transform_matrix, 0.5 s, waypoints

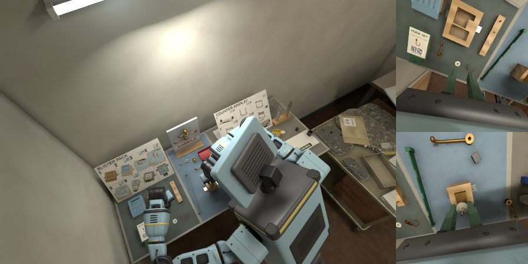R 426 65 110, 1 0 -100, -30 -95 0, 25. L 484 359 192, 1 1 -100, -14 -99 -1, 24. Base. Camera 33 381 1394, 46 -34 -82, -70 -70 -11
right matrix: 0.953 -0.302 0.007 0.426 -0.302 -0.953 -0.002 0.065 0.008 0.000 -1.000 0.110; gripper: 0.025
left matrix: 0.990 -0.139 0.006 0.484 -0.139 -0.990 0.012 0.359 0.004 -0.012 -1.000 0.192; gripper: 0.024
base: 0.000 0.000 0.000

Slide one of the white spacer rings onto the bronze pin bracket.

right matrix: 0.953 -0.302 0.009 0.425 -0.302 -0.953 -0.002 0.065 0.009 -0.001 -1.000 0.077; gripper: 0.038
left matrix: 0.990 -0.139 0.006 0.484 -0.139 -0.990 0.012 0.359 0.004 -0.012 -1.000 0.191
